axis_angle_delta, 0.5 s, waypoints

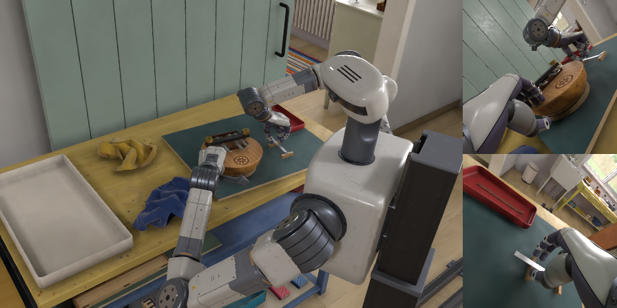R 426 -433 842, -5 -9 -99, -51 -85 10, 21, tips 15 29 124, 24 65 125, 6 65 126, -10 40 66, -21 39 59. L 476 -129 877, 24 -54 -81, -32 74 -59, 30, tips 15 -24 124, 21 -69 125, 4 -70 125, -12 -70 122, -27 -72 109. Base. Camera -140 915 1748, 40 -73 -56, -86 -51 4

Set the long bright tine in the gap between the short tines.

right position: -2.2 1.2 -0.3; rotation: 0.75 -0.66 0.00 3.5; gripper: 2.4; thumb: 0.0 -0.2 0.1; index: 0.0 0.0 0.0; middle: 0.0 0.0 0.0; little: 0.0 -0.1 -0.1
left position: 0.1 -0.1 -0.8; rotation: 0.74 0.67 0.01 1.2; gripper: 2.7; thumb: 0.0 0.0 0.0; index: 0.0 0.0 0.1; middle: 0.0 0.8 -0.2; ring: 0.0 0.0 0.0; little: 0.0 0.0 0.0
base: 0.0 0.0 0.0
